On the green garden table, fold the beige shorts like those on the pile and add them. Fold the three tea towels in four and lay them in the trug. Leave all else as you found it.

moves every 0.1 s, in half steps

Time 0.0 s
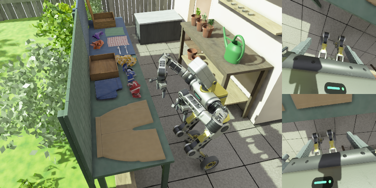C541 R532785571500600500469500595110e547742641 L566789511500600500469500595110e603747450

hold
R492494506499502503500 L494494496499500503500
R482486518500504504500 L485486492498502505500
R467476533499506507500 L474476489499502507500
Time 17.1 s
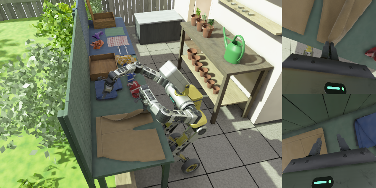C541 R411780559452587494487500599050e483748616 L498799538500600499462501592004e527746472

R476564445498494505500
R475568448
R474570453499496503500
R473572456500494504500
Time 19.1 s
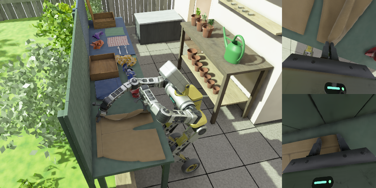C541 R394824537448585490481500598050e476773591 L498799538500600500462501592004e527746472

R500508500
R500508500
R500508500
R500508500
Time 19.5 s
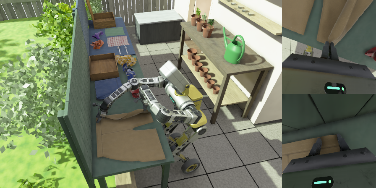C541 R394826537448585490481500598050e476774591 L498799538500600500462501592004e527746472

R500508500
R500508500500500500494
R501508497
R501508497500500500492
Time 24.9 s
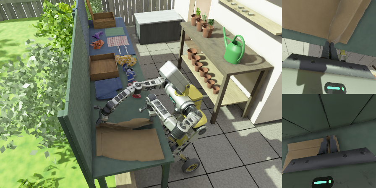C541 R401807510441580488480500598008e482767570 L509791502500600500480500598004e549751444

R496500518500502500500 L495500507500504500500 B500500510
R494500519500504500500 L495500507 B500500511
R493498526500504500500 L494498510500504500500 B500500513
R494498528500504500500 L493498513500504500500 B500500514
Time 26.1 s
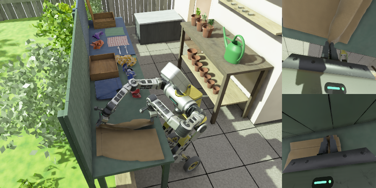C541 R402807507441579486478500598008e473763575 L510791500501600500478500598004e555750446

R487500549500508500500 L486500521500508500500 B500500522
R486500552500508500500 L484500522500508500500 B500500522
R487500554500508500500 L484500522500508500500 B500500523
R486500557500510500500 L482500523501508502500e484492517 B500500523
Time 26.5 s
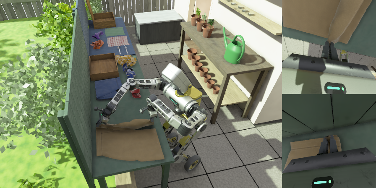C541 R402807506441579486477500597008e469762577 L510791500501600500478500597004e558750449

R485500557500510500500 L482500523501510502500 B500500524
R485500559500510500500 L482498523500510500500 B500500524
R484500560500510500500 L482500523500510500500 B500500525
R484500560500510500500 L483500524500508500500 B500500525
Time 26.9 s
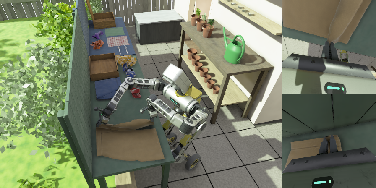C541 R402807506440579486477500597008e465761578 L510791500500600500478500597004e561749451

R485500562502510499500 L483500524500510500500 B500500525
R486500564502510499500 L482500525500510500500 B500500525
R483500563500510500500 L482500525500510500500 B500500525
R483500563500510500500 L482500525500510500500 B500500525
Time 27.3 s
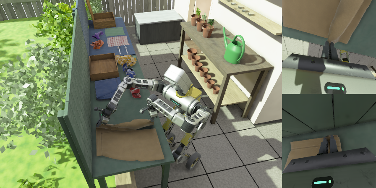C541 R402807505441579486477500597008e462761580 L510791500500600500477500597004e564749454

R484500565500510500500 L482500525500510500500 B500500524
R486498564500510500500 L482498525500510500500 B500500524
R485500562500510500500e500498547 L482498525500510500500 B500500524
R484500560500510500500e501496545 L482500525500510500500 B500500525
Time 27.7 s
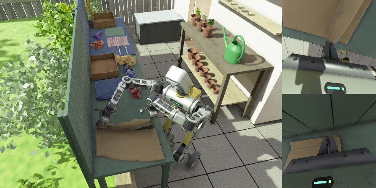C541 R402807506441579486477500597008e459761581 L510791500501600500478500598004e566749457

R484500560500510500500 L481500523500510500500 B500500524
R485500562500510500500 L483500524500510500500 B500500523
R485500562500510500500 L483500524500510500500 B500500523
R485500559500510500500 L482500523500510500500 B500500522
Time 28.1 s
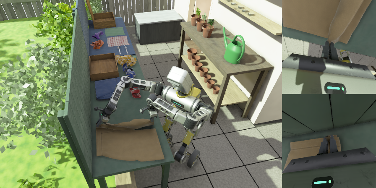C541 R402807507440579486478500597008e457761583 L510791500501600500478500598004e568749461

R485500557500510500500 L482500523500508500500 B500500521
R485500557500510500500 L482500523501508502500 B500500521
R485500555500508500500 L484500522501508502500 B500500520
R488500551502508499500 L486500521500508500500e486492521 B500500519
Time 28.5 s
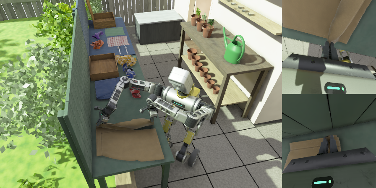C541 R402807507440579486478500598008e455763584 L510791501500600500478500598004e570749464

R488500551502508499500 L484500522500508500500e484492522 B500500518
R487500549500508500500 L485498519498508501500 B500500518
R488500547500508500500 L487500518500508500500 B500500517
R489500544500508500500 L489500517500508500500 B500500516
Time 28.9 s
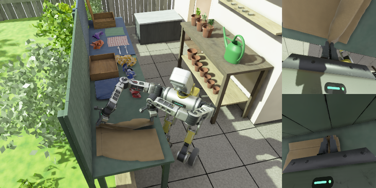C541 R401807508441579487479500598008e454765585 L509791501500600500479500598004e572748467

R490500541500506500500 L489500517500508500500 B500500514
R490500541500506500500 L488500515500506500500 B500500513
R491500539500506500500 L488500515500506500500 B500500512
R491500534500506500500 L489500514500506500500 B500500511
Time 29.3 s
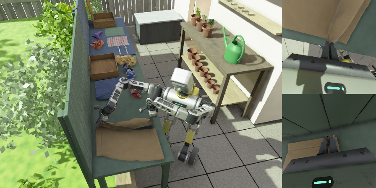C541 R401807510441579488479500598008e453768586 L509791502500600500480500598004e572749470

R492500529500506500500 L491500514500504500500 B500500510
R494500528 L492500511500504500500 B500500509
R495498525500504500500 L494500510500504500500 B500500507
R494500523500504500500 L494498510500504500500 B500500506
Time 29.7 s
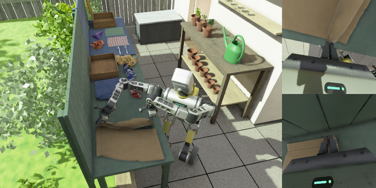C541 R401807511440579488480500598008e453769587 L508791502500600500481500598004e572749472

R494500519500504500500 L495498507 B500500505
R495500516 L496500506500502500500 B500500503
R497500513 L496500506500502500500 B500500502
R498500510500502500500 L496500505500502500500
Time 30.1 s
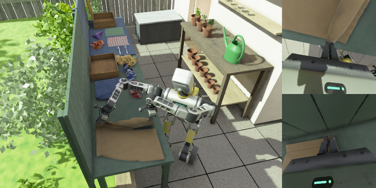C541 R400807513440579489481500598008e453771588 L508791503500600500481500598004e572749473

R499500507 L499500503500502500500
R498498505 L499500503
hold
hold
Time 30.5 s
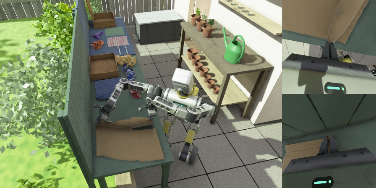C541 R400807514440579489482500598008e453771589 L507791504500600500482500598004e572749473

hold
hold
hold
R502492490 L504500491503500501500
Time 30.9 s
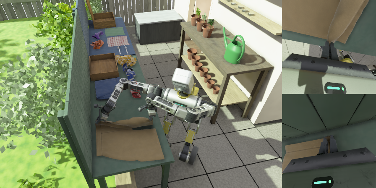C541 R400807514440580489482500598008e453771589 L507791504500600500482500598004e572749473

R503486480 L510500479505500502500
R508478467 L516500465507500501500
R508474458 L518500457510500502500
R507474452 L521500453513500503500
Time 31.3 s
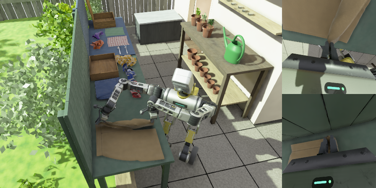C541 R401803508440580489482500598008e453767583 L510791497499600505482495598004e576751467

R507478452499498503500 L520500451514498502500
R508482453 L520498451513498500500
R508484453 L520500451512500501500
R507490452 L517500451513500503500
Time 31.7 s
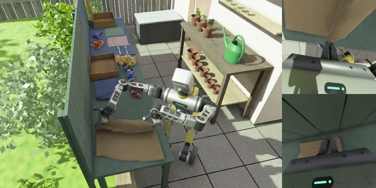C541 R403799497440579488481500598008e453763573 L515791486497599515481485597004e583755460

R507496452 L517502451514498502500
R507502456503500501500 L517506451514498502500
R508508458505502502500 L516514453515500503500e530520475
R507514461507502501500 L514522457515500503500
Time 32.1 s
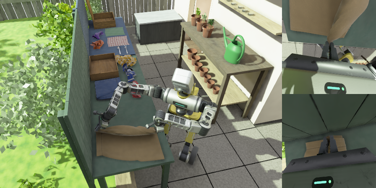C541 R404799487439579490482498598008e454761563 L518792476495596526481474595004e590760454

R505520461507502501500 L513528460513500503500
R503524467505502502500 L512534462512500501500
R504528469505502502500 L510538463512500501500
R503530471505502502500 L509540466512500501500
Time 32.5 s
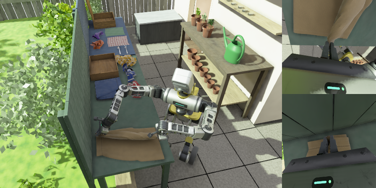C541 R406804480439579495483493598008e455761553 L521800468493593535482464592004e594767450

R503532471505502502500 L509540469510500502500
R501528479 L507532474508500503500
R502522486503500501500 L504524482507500501500
R501512493 L503512492
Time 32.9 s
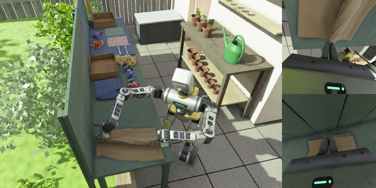C541 R406810475438579498484490598008e457763546 L522807462492591541482458589004e596772448

hold
hold
hold
hold
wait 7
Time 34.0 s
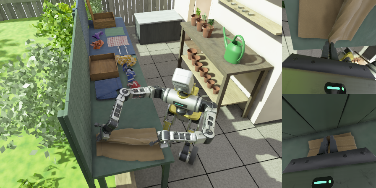C541 R406811475438579498484489598008e457764546 L522807462492591541482458589004e596773448

R500502496503502501500 L502502495503500501500
R501504488504502500500 L504508487507500501500
R503508480507502501500 L505514479510500502500
R502512479510504502500 L505518475513502503500
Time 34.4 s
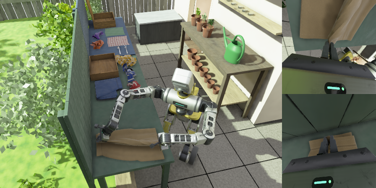C541 R407811472438579502485486598008e459764541 L522809459491589545483454587004e597775448

R503516476510504502500 L506520472513502503500
R503516476510504502500 L507522474513500503500
R503518480510504502500 L506524477514500502500
R502518483510502502500 L504524478515500503500
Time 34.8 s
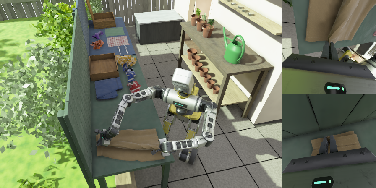C541 R408815467438578510489479597008e464767531 L524814454490584554484445582004e597779448

R502522483 L503526480513500503500
R502524483 L506528481513500503500
R502524486501500502500 L504530482513500503500
R502526486 L503528485512500501500
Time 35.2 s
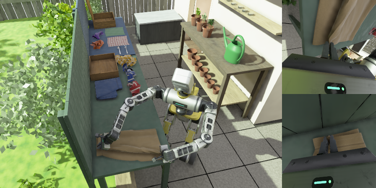C541 R408820464437577512489476596008e467771525 L524820450487578562485437576004e595784448

R502522490 L503524489509502500500
R502516495 L503518492507502501500
R501508497
R499504498
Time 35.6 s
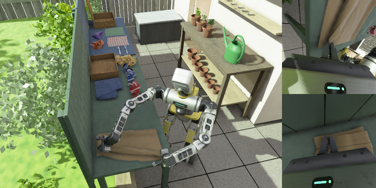C541 R409823462437577512489476596008e469773523 L525824448487574566486433573004e593787449

hold
hold
hold
R497500511 L499500507
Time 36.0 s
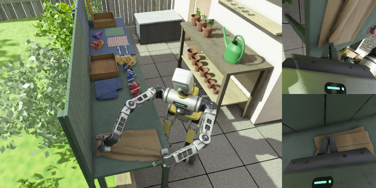C541 R409823462437577512489476596008e469773523 L525823448487574566486433573004e593787449

R494500519500500500532 L498500517500500500536
R496498522 L497494520
R498498521 L498488517e509490495
R498496519 L497490513
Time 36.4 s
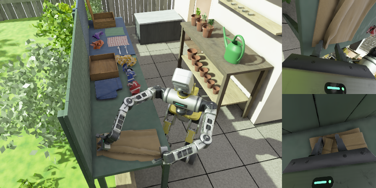C541 R408823467437577512489476596040e465771528 L524822452487574566486433573040e595786449

R498496517 L496490513
R499496512 L498492510
R502496504 L501494502
R512478494 L502482490
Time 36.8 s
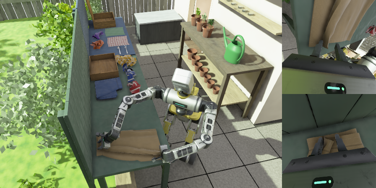C541 R408822469437577512490476596040e463770531 L524820453487574566486433573040e596785448

R524458485 L502466479
R536440479 L505452470
R542430476 L507446465
R547420474 L508438460
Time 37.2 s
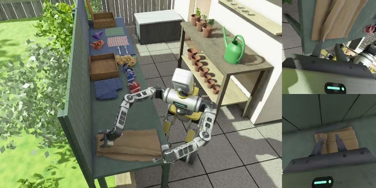C541 R416808464437577512489476596040e466765529 L525809446487574566486433573040e592780450

R546422476 L508438460
R530450484 L506460477
hold
R499500498
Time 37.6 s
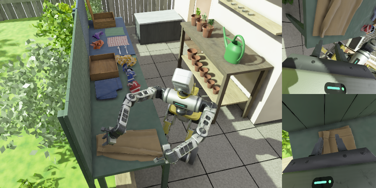C541 R421800462437577512489476596040e469760526 L526802442487574566486433573040e586774453

hold
hold
hold
R501500502500502500540 L498500501500498500540
R503500505497506499540 L497500504499496498540
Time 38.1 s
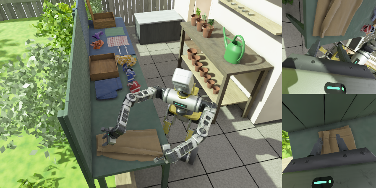C541 R421800462437577513490476597061e470760526 L526802442487574566485433573073e587774453

R505500509494512496540 L497500511495492496540
R508502516491520496534 L494502519493486495530
R513502520490526494500e498492505 L492502524492482493500
R515502521489528492500 L492502529493482490500
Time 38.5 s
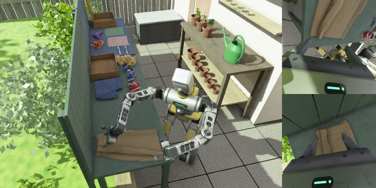C541 R423800465442580517505483598080e469759527 L524803446484578560474438574110e593775449

R514502522487528493500 L492500529491482491500
R514506522488528495500 L491502527491480491500e527490491
R514504522490528494500 L491500527491480491500
R514502522490528494500 L491500527491482491500
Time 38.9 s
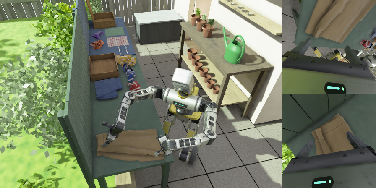C541 R426801470450584521525490596110e467758529 L523803453482583552460445574110e599773447

R514502522487528493500 L491500527491482491500
R514502522487528493500 L493500526491482491500
R515502520487526493500 L493500526491482491500
R515504520490526494500 L491502527491480491500
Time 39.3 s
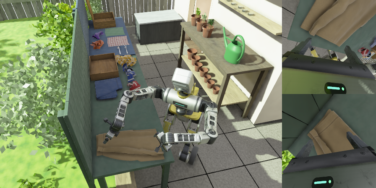C541 R429801475459588523544497590110e465758533 L521803458481588543446454570110e600771447

R514502522490528494500 L491500527491480491500
R514502522489528492500 L493500526491482491500
R515502520487528493500 L494502528491482491500
R515504520488528495500 L494500528491482491500
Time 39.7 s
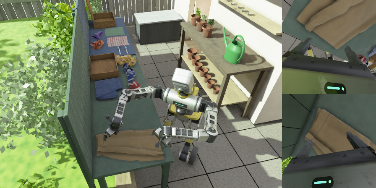C541 R432802479468592523562502579110e462758537 L519804464482592534433463565110e600768448

R515502520490528494500 L491500527492482493500
R515502520489528492500 L491500527493482490500
R515504520487528493500 L493500526493480490500
R513502520488528495500 L494500528491480491500
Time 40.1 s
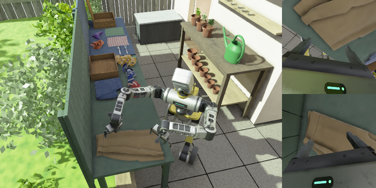C541 R435802484477595520577505563110e459759542 L518804470484595526422471556110e598764449

R514502518490528494500 L494500528491482491500e487474514
R514502518489528492500 L494500528491482491500
R514502518487528493500 L493500526491482491500
R514502518488528495500 L493500526491482491500
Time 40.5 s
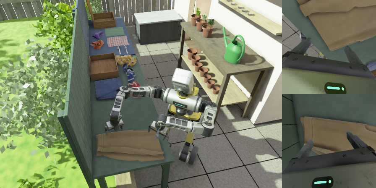C541 R438803488486598516589506545110e457761548 L516804476487598517414481547110e594759452

R514502518490526494500 L494500528491482491500
R512502519489526492500 L496500527491480491500
R514502518487528493500e491502539 L496500527491480491500
R514502518487528493500 L494500528491482491500
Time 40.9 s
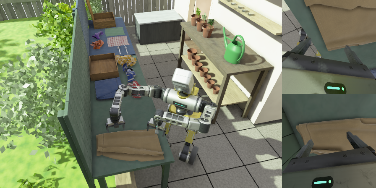C541 R441803491493599509597504525110e455762556 L515804482492599509407490534110e589755456

R514500518488528495500 L494500528491482491500
R514502518490528494500 L494500528491482491500
R514502518489526492500 L496498527491482491500
R510502515490522494500 L496500522494486492500
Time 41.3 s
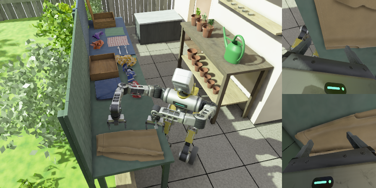C541 R444803495499600502600501505110e453763563 L514803488498600502402498522110e583751461

R507500510494516496500 L497500515495490496500
L499500507497494499500
hold
R500500500500500500500 L500500500500500500500
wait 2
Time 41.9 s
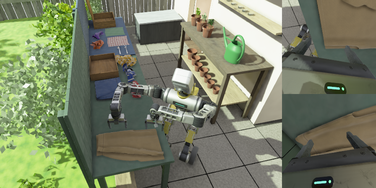C541 R445803496500600500600500500110e453764566 L514803489500600500402500519110e581750464

hold
B503500500
B505500500
B506500500
B507500500
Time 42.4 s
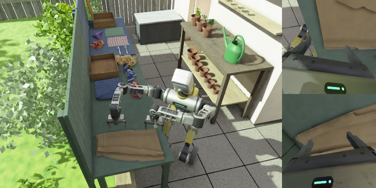C541 R444803495500600500600500500110e452764565 L513804488500600500402500519110e581750462

B509500500
B510500500
B510500500
B510500500
